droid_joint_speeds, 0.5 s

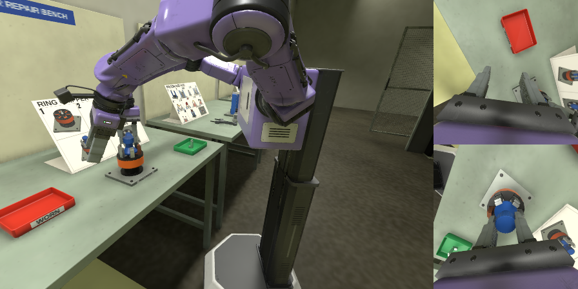R joints 112 0 56 65 101 85 -81, 558 24 148, 0 0 -100, 94 33 0, 37. L joints 140 49 38 111 77 65 66, 556 256 206, 41 1 -91, 47 -86 21, 60. Torso joints 737. Base. Camera 266 741 432, -5 -92 -38, -100 3 6

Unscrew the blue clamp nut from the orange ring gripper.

[-0.04, 0.03, 0.07, 0.00, -0.10, 0.05, -1.99, 0.71, 0.00, 0.00, 0.00, 0.00, 0.00, 0.00, 0.00, 0.36, 0.000, 0.000, 0.000, 0.000]
